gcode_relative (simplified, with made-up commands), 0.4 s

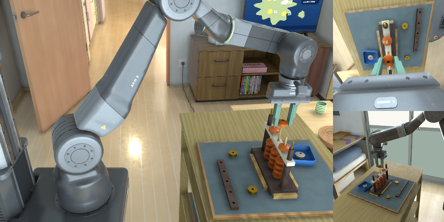R 638 148 1010, 0 0 -100, -100 -4 0, 32. Base. Camera 285 -685 1534, 1 86 -51, 100 -1 0

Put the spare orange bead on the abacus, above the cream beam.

G91 G1 X0.2 Y0.2 Z-25.8 A0.0 B0.0 C0.0 S28.7
